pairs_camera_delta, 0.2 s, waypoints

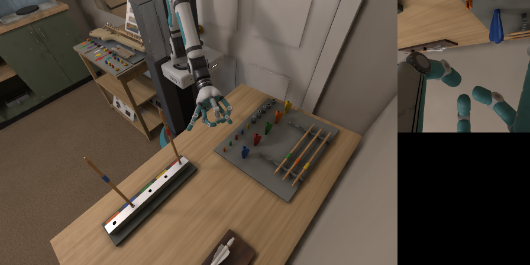R 73 -30 754, 30 93 -18, 57 -33 -75, 22, tips 0 -19 132, 113 -37 129, 11 16 133, -11 16 132, -109 -35 133. Base. Camera 718, -11 -64 -76

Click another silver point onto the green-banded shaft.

position x=-1 y=-1 z=+0 grip=-1 thumb thumb_x=+0 thumb_y=+0 thumb_z=+0 index index_x=+0 index_y=+0 index_z=+0 middle middle_x=+0 middle_y=+0 middle_z=+0 ring ring_x=+0 ring_y=+0 ring_z=+0 little little_x=-4 little_y=-1 little_z=-4 | base forward=+12 left=-3 turn_left=+2.5
